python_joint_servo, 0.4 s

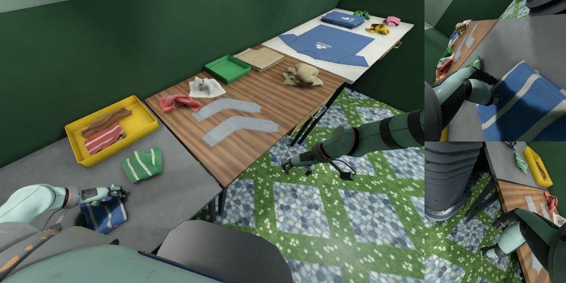R joints 111 52 -144 104 -23 20 88, 422 -209 853, 0 -24 -97, 2 97 -24, 53, tips 13 7 104, 18 72 106, 3 72 105. L joints -50 51 22 119 105 -58 -42, 168 433 802, -6 0 -100, -78 62 5, 39, tips 11 -33 104, 17 -84 106, 3 -86 105. Torso joints 267. Base. Head 14 49. Camera 118 20 1385, 56 16 -81, 25 -97 -2
right.servo_j([1.930, 0.900, -2.507, 1.822, -0.399, 0.345, 1.528])
right.gripper.move(0.053)
right.move_thumb(0.013, 0.007, 0.104)
right.move_index(0.018, 0.072, 0.106)
right.move_middle(0.003, 0.072, 0.105)
left.servo_j([-0.865, 0.895, 0.377, 2.081, 1.828, -1.019, -0.735])
left.gripper.move(0.039)
left.move_thumb(0.011, -0.033, 0.104)
left.move_index(0.017, -0.084, 0.106)
left.move_middle(0.003, -0.086, 0.105)
torso.move(0.267)
base.move(0.000, 0.000, 0.000)
head.move(0.250, 0.848)

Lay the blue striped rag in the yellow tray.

right.move_thumb(0.013, 0.006, 0.104)
right.move_index(0.018, 0.072, 0.105)
left.servo_j([-0.851, 0.886, 0.358, 2.065, 1.817, -1.015, -0.746])
left.move_thumb(0.010, -0.033, 0.104)
left.move_index(0.017, -0.085, 0.105)
left.move_middle(0.004, -0.086, 0.105)
head.move(0.248, 0.848)
